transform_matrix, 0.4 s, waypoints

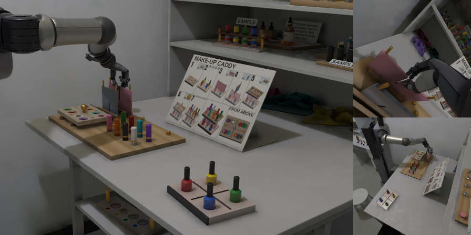R 653 -65 891, 4 -2 -100, 91 -41 5, 12, tips 13 27 104, 19 52 105, 5 52 105, -8 34 56. Base. Camera -838 -1145 1327, 84 46 -30, 48 -88 2
matrix: 0.408 0.912 0.042 0.653 0.913 -0.408 -0.023 -0.065 -0.004 0.048 -0.999 0.891; gripper: 0.012; thumb: 0.013 0.027 0.104; index: 0.019 0.052 0.105; middle: 0.005 0.052 0.105; ring: -0.008 0.034 0.056
base: 0.000 0.000 0.000

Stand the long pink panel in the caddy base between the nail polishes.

matrix: 0.408 0.912 0.042 0.653 0.913 -0.408 -0.022 -0.064 -0.003 0.047 -0.999 0.879; gripper: 0.001; thumb: 0.013 0.032 0.104; index: 0.020 0.044 0.105; middle: 0.005 0.043 0.105; ring: -0.008 0.034 0.055
